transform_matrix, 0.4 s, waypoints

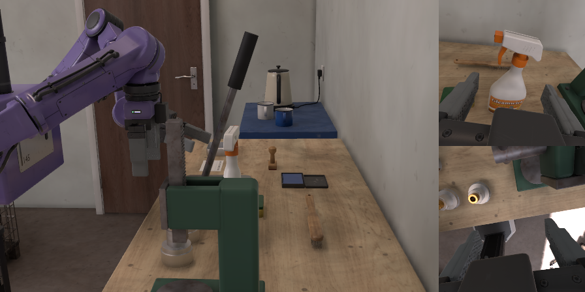R 503 -302 268, 0 0 -100, 0 -100 0, 94. L 560 -11 230, 91 -28 -31, -27 -96 5, 94. Camera 740 -1203 546, -10 96 -26, 99 10 -3
right matrix: 1.000 0.001 0.001 0.503 0.001 -1.000 0.000 -0.302 0.001 0.000 -1.000 0.268; gripper: 0.094
left matrix: 0.310 -0.274 0.910 0.560 -0.035 -0.960 -0.277 -0.011 0.950 0.054 -0.308 0.230; gripper: 0.094

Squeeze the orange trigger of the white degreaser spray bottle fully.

done
